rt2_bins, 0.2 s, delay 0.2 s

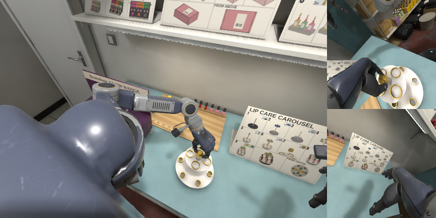R 479 -116 376, 0 0 -100, 100 0 0, 96, tips 15 -12 123, 21 106 124, 4 106 125, -13 107 122, -28 104 102. L 399 189 197, 0 1 -100, -14 99 1, 13, tips 15 -28 124, 15 -66 126, 7 -45 63, -10 -41 57, -22 -41 52. Base. Head 51 46. Camera 85 63 788, 44 54 -72, 77 -63 0

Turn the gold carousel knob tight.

0 128 128 128 128 128 128 0 128 128 128 128 128 128 128 128 128 128 128 128 128 128 128 128 128 128 128 128 45 255 128 128 128 128 128 128 128 128 128 127 127 127 128 128 128 128 128 128 128 128
